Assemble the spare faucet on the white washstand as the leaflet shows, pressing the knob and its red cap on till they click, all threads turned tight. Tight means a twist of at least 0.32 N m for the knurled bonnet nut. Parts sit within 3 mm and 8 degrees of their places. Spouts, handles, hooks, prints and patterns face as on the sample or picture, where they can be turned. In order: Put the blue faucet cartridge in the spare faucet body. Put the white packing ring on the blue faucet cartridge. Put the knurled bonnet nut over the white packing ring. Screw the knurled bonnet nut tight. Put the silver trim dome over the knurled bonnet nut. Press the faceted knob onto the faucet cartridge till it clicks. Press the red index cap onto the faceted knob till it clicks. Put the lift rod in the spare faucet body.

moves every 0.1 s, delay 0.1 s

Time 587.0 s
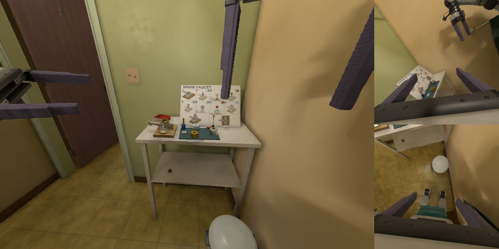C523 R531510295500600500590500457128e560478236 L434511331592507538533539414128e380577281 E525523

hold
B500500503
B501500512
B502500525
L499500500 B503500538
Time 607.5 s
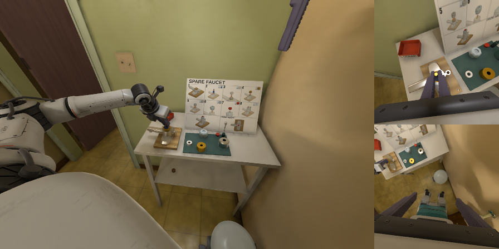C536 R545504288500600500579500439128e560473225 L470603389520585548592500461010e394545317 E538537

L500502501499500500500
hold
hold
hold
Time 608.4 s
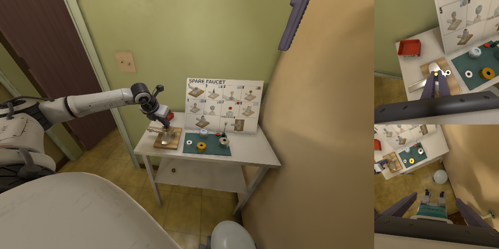C537 R545504288500600500579500439128e560473224 L470603389520586547592500461010e393545316 E538537

L500501501500500500520
hold
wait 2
L500500500
hold
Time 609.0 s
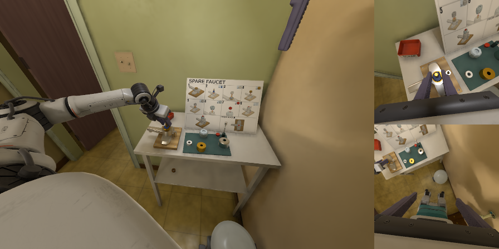C537 R545504288500600500579500439128e560473224 L470603389520586547592500461030e394545316 E538537

hold
L500495499
L500488499
L501476499499500501500
L504468498499499501514
L511472495
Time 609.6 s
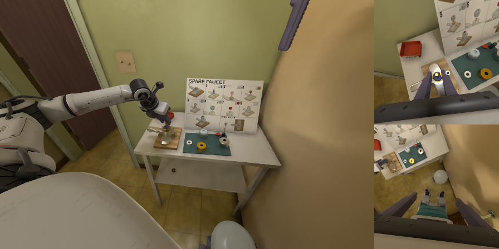C537 R545504288500600500579500439128e560473224 L471597388520586547592500461030e394545317 E538537

L519484492500499500500
L527502489499498500500
L534518486
L537527485499498501500
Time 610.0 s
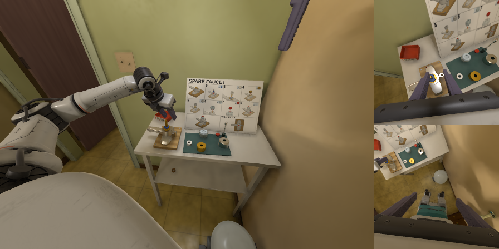C537 R545504288500600500579500439128e560473224 L478590385519587546593500463044e400550322 E538537

L537531484499498501500
L536531484499498500500
L533530486499498500500
L524528490
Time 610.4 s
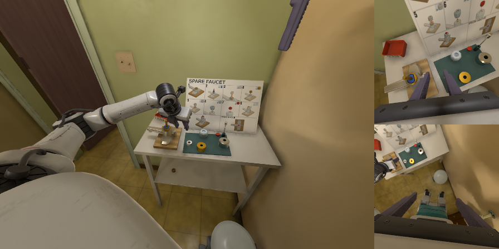C537 R545504288500600500579500439128e560473224 L494603378517588545594500466044e413562327 E538537

L515524493
L507518497
L502512499
L500509500
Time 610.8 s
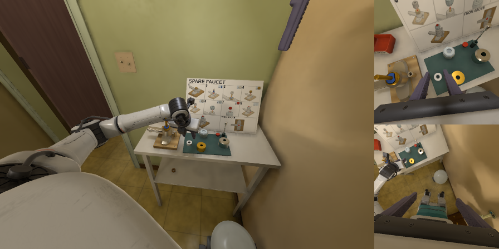C537 R545504288500600500579500439128e560473224 L502613375516588545594500467044e419568327 E538537

L500506500
L500503500
hold
hold
